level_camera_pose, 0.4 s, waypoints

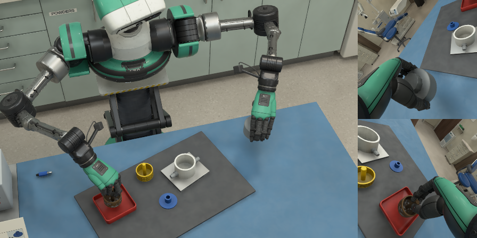R -230 1332 909, 0 100 -1, 86 -1 -51, 2, tips 15 38 124, 24 54 126, 6 57 125, -10 42 56, -22 42 51. L 239 1280 1119, -1 100 -1, 23 1 97, 79, tips 15 0 125, 20 -97 127, 4 -90 126, -12 -92 122, -27 -93 108. Base. Camera 2294, -1 74 67, 100 1 0
R442833477500600499586499449002t500500500i500500500m500500500r500500500l500500500 L560820530499600499523501597079t500500500i500500500m500500500r500500500l500500500 B500500500

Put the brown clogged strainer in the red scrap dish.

R443840478500600500586500449000t501511496i499494498m500495498l501500500 L560820530499600499523501597064t500483501i500506501m501508499l500499500
